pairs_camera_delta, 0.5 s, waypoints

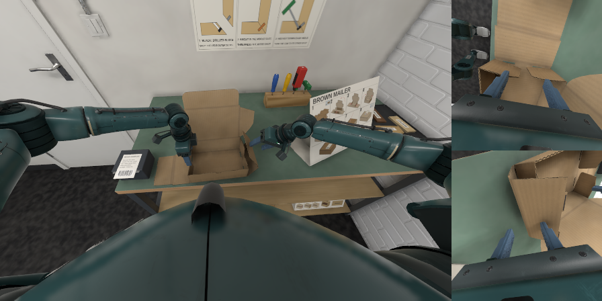R 138 -21 636, -50 26 83, -87 -22 -45, 55. L -152 18 627, 0 59 81, -10 -81 58, 71. Base. Head -4 51. Camera 586, 0 -63 -78

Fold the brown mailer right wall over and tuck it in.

R: position x=-39 y=+7 z=+1 rotation rx=+5.4 ry=+0.6 rz=+3.6 grip=+4 | L: position x=-5 y=+18 z=+18 rotation rx=-2.2 ry=+0.0 rz=+0.2 grip=+2 | base forward=+0 left=+0 turn_left=+0.0
